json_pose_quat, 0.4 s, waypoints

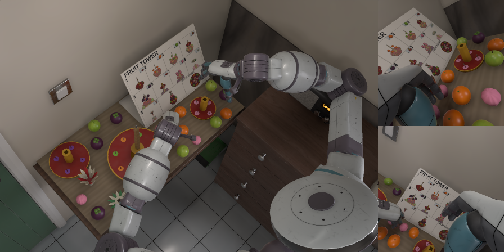R 636 -275 352, 0 0 -100, 100 0 0, 119, tips 21 -13 152, 30 130 154, 6 130 155. L 694 -113 96, -1 0 -100, -71 70 0, 63, tips 21 -17 153, 30 -99 154, 6 -100 155. Base. Camera 193 463 1577, 28 -39 -88, -70 -71 9
{"right": {"position": [0.636, -0.275, 0.352], "rotation": [0.001, -0.707, -0.707, 0.000], "gripper": 0.119, "thumb": [0.021, -0.013, 0.152], "index": [0.030, 0.130, 0.154], "middle": [0.006, 0.130, 0.155]}, "left": {"position": [0.694, -0.113, 0.096], "rotation": [0.005, 0.387, -0.922, 0.000], "gripper": 0.063, "thumb": [0.021, -0.017, 0.153], "index": [0.030, -0.099, 0.154], "middle": [0.006, -0.100, 0.155]}, "base": [0.000, 0.000, 0.000]}

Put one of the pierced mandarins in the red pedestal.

{"left": {"position": [0.692, -0.116, 0.042], "rotation": [0.005, 0.387, -0.922, -0.001], "gripper": 0.062, "thumb": [0.022, -0.017, 0.153], "index": [0.030, -0.100, 0.154], "middle": [0.006, -0.099, 0.155]}}
